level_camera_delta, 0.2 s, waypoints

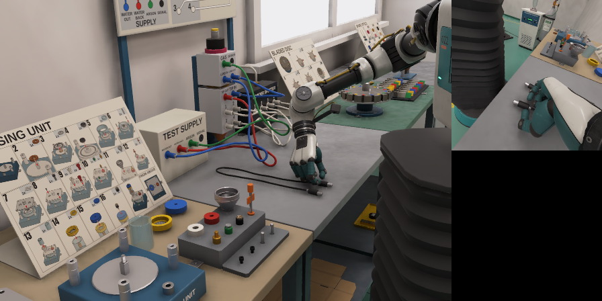R 239 539 1200, 36 91 -19, -46 0 -89, 11, tips 17 28 106, 17 66 107, 6 43 73, -10 40 66, -22 39 59. Base. Camera 548, -1 34 94, 100 4 0

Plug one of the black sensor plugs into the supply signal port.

R503509499500501500501t500499500i499501500m500500500r500500500l500500500 B500500500
